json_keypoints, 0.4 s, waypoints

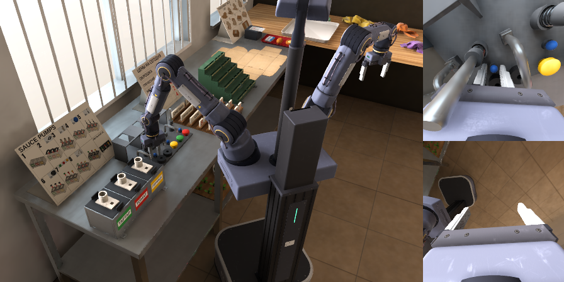R 182 -567 377, 0 0 -100, 0 -100 0, 110. L 341 489 30, 0 0 -100, 26 -97 0, 28. Base. Camera -1102 655 1232, 75 -24 -62, -30 -95 0
{"right": {"points": [182.6, -566.7, 496.7, 182.4, -501.6, 376.8, 182.4, -631.6, 376.6]}, "left": {"points": [341.1, 489.6, 149.6, 347.1, 465.7, 29.7, 334.6, 512.5, 29.5]}, "base": [0.0, 0.0, 0.000]}

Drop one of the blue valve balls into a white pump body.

{"right": {"points": [182.5, -566.8, 496.7, 182.4, -501.6, 376.8, 182.4, -631.6, 376.7]}, "left": {"points": [340.9, 489.5, 150.0, 344.5, 474.9, 30.1, 336.9, 503.2, 30.0]}}
